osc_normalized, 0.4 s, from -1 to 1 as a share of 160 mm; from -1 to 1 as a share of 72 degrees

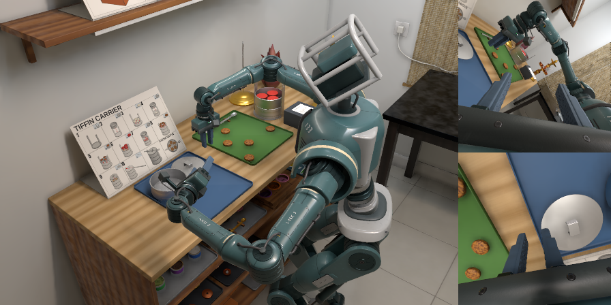R 539 -130 109, 0 -1 -100, 48 88 -1, 22. L 429 194 245, 3 -100 0, -70 -2 71, 68. Base. Camera -2 1194 1050, 26 -78 -57, -95 -30 -3

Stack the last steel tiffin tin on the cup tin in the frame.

[0.192, 0.545, -0.058, 0.001, 0.000, 0.024, 0.59, 0.000, 0.000, 0.000, 0.000, 0.000, 0.000, -0.23, 0.000, 0.000, 0.000]
